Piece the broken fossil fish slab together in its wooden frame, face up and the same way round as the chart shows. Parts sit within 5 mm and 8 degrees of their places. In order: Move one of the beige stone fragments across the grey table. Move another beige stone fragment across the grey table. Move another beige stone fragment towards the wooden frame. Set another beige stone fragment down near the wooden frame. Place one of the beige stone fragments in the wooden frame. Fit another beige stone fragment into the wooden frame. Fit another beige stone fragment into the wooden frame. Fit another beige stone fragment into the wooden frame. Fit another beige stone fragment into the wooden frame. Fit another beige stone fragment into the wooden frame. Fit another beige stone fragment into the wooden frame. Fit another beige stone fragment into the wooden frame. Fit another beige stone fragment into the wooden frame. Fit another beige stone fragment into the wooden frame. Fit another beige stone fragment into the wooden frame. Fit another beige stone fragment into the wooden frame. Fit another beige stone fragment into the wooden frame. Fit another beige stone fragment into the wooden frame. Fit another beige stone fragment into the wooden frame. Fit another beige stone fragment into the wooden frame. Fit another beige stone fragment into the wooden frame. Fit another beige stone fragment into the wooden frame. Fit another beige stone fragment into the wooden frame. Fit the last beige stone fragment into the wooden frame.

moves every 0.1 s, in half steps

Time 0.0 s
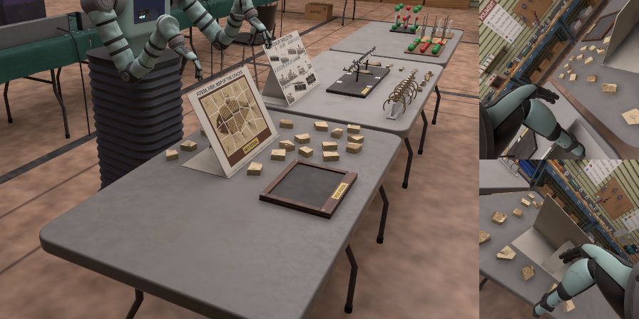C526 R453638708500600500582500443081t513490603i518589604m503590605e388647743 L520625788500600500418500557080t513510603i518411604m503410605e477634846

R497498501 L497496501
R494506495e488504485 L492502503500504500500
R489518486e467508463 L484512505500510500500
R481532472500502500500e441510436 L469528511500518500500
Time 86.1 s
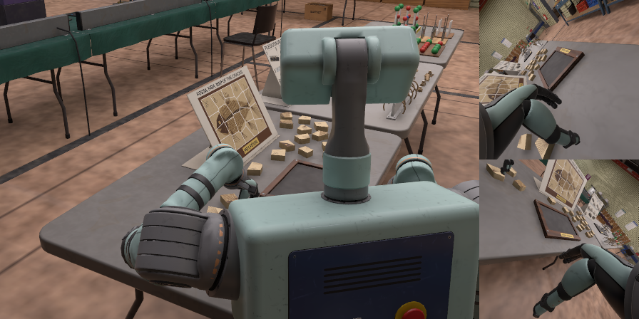C526 R587669507500600500486500599081t513490603i518589604m503590605e621674441 L505674525500600500451500413059t513497605i517425605m503424606e453649445

B503453583
B503453583
B504453583
B504455581
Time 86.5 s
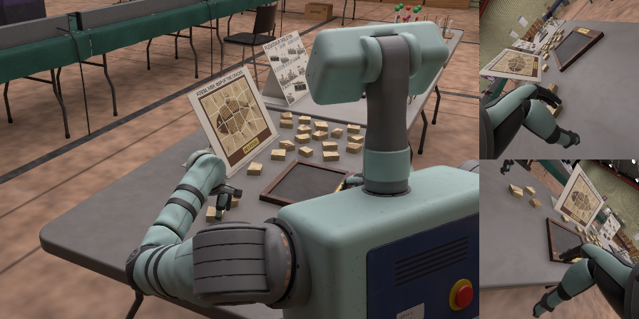C526 R571669524500600500458500591081t513490603i518589604m503590605e622674468 L488674518500600500478500402059t513497605i517425605m503424606e459649428

B503456579
B503457576
B503458574
B502460570
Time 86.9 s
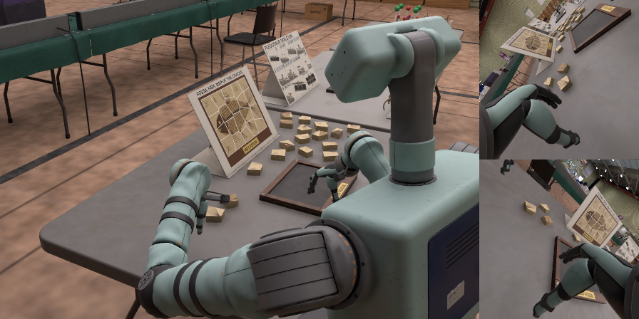C526 R556669533500600500440500580081t513490603i518589604m503590605e618674491 L476674509500600500499500400059t513497605i517425605m503424606e469649414

B502463567
B502465563
B502467558
B502470553
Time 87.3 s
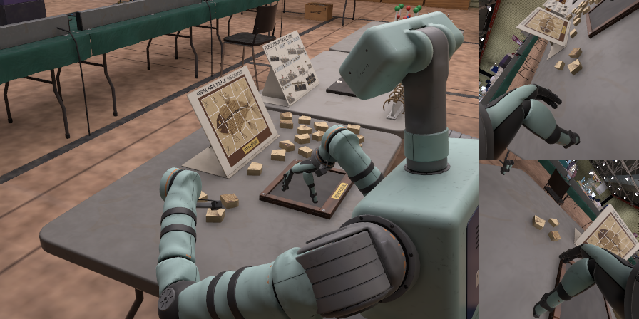C526 R539669539500600500424500565081t513490603i518589604m503590605e610674509 L466674498500600500521500402059t513497605i517425605m503424606e478649405

B501473548
B501476542
B501479537
B501483531
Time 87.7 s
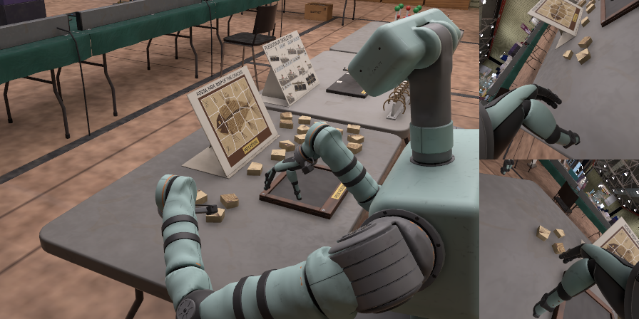C526 R528669541500600500416500554081t513490603i518589604m503590605e602674521 L461674490500600500534500406059t513497605i517425605m503424606e486649399

B500487524
B500490517
B500493511
hold
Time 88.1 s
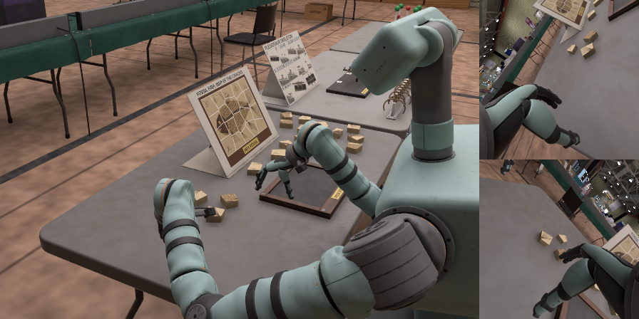C526 R524669541500600500413500549081t513490603i518589604m503590605e599674525 L460674487500600500540500408059t513497605i517425605m503424606e490649398

hold
hold
hold
B500497500
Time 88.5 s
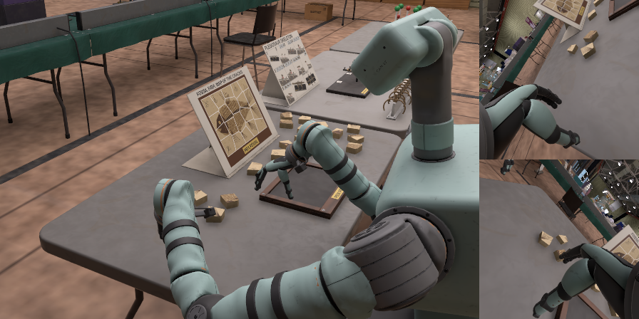C526 R524669541500600500413500549081t513490603i518589604m503590605e599674525 L460674487500600500540500408059t513497605i517425605m503424606e490649398

B501491500
B501484499
B502477499
B503470498
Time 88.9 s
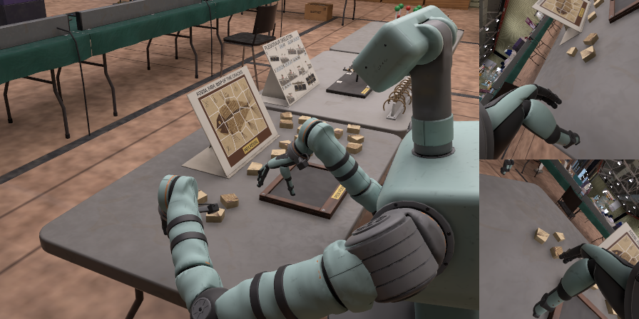C526 R526669547500600500413500549081t513490603i518589604m503590605e601674532 L462674493500600500540500408059t513497605i517425605m503424606e492649404

B503463498
B503458498
B503453497
B504448497
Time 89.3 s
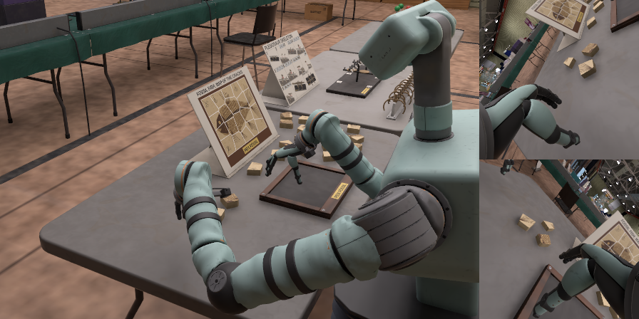C526 R533669565500600500413500550081t513490603i518589604m503590605e608674549 L469674511500600500539500408059t513497605i517425605m503424606e498649422

B505443497
B505439497
B505435497
B505433496
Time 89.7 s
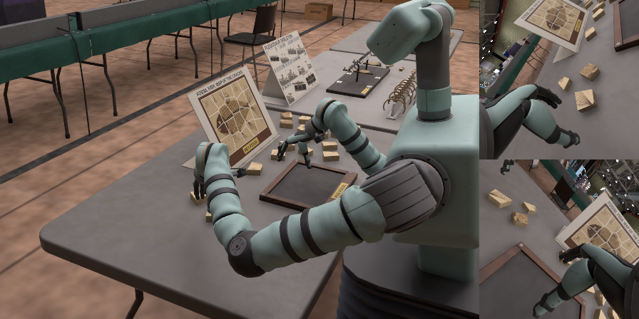C526 R544669591500600500414500551081t513490603i518589604m503590605e619674574 L479674538500600500538500408059t513497605i517425605m503424606e507649448

B505431496
B505429496
B505429496
B506430496
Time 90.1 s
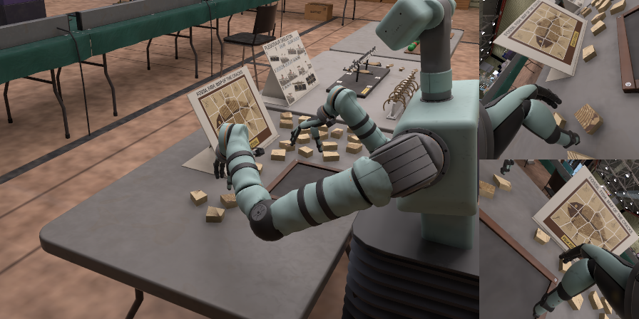C526 R557669621500600500414500552081t513490603i518589604m503590605e631674603 L491674569500600500537500407059t513497605i517425605m503424606e519649478

B506431496
B505432496
B505434497
B505436497
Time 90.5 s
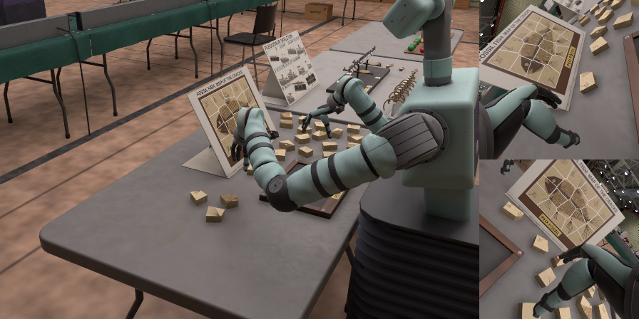C526 R569669650500600500415500553081t513490603i518589604m503590605e644674631 L503674598500600500536500407059t513497605i517425605m503424606e529649508

B504440497
B504445497
B504450497
B504455497
